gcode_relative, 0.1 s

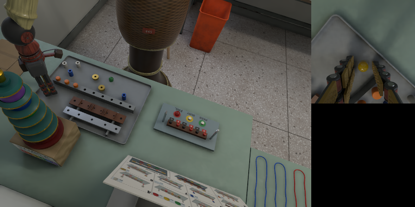R 548 -374 28, -1 0 -100, -87 -49 0, 35. Base. Camera 1016 -1 743, -53 8 -84, -6 99 13

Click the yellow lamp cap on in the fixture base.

G91 G1 X0.0 Y0.0 Z0.0 A0.0 B0.0 C0.0 S0.0
